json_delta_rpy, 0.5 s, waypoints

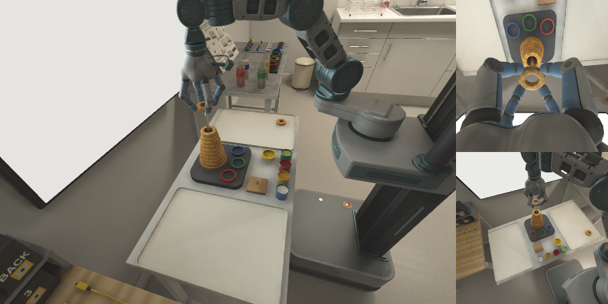R 625 152 288, 0 0 -100, 76 65 0, 49, tips 0 -34 157, 34 0 157, 0 34 157, -34 0 157. Base. Camera 351 716 632, 25 -69 -67, -96 -29 -6

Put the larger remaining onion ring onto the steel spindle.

{"arm": {"position": {"x": -1.1, "y": 0.3, "z": -51.3}, "grip": 0.21, "thumb": {"thumb_x": 0.0, "thumb_y": 6.5, "thumb_z": -2.0}, "index": {"index_x": -10.1, "index_y": 0.0, "index_z": -3.7}, "middle": {"middle_x": 0.0, "middle_y": -10.9, "middle_z": -3.9}, "ring": {"ring_x": 11.1, "ring_y": 0.0, "ring_z": -4.0}}, "base": {"forward": 0.1, "left": 0.0, "turn_left": 0.0}}
